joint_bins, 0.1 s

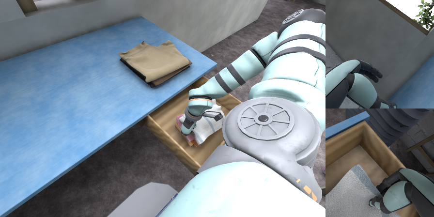R joints 68 97 -116 130 -131 41 136, 232 -400 769, 1 -52 -85, -2 85 -52, 3, tips 13 28 104, 18 43 105, 4 44 104. L joints 9 27 2 131 21 -59 39, 515 284 988, 71 0 -71, -71 0 -71, 54, tips 13 -6 105, 18 -73 105, 3 -73 105. Torso joints 240. Base. Head -43 49. Camera 114 -54 1355, 38 -45 -81, -68 -73 9

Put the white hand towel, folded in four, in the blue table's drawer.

127 125 129 129 121 131 134 0 128 128 128 128 128 128 128 128 128 128 128 128 128 128 128 128 171 128 128 128 128 128 128 128 128 128 128 128 128 128 128 128
